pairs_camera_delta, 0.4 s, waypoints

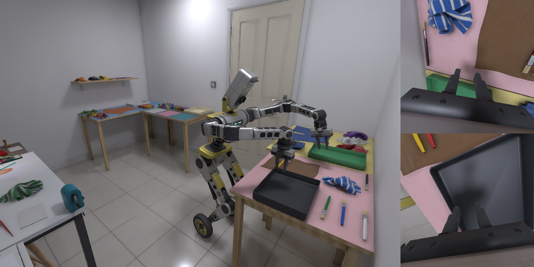R 450 192 1092, 2 94 34, 68 23 -69, 34. L 782 87 1240, 23 96 17, -67 3 74, 33. Base. Camera 1429, -2 -94 -34

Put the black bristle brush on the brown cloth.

R: position x=-47 y=+24 z=-72 rotation rx=+0.2 ry=+1.2 rz=+0.3 | L: position x=+0 y=+0 z=+0 | base forward=+0 left=+0 turn_left=+0.0
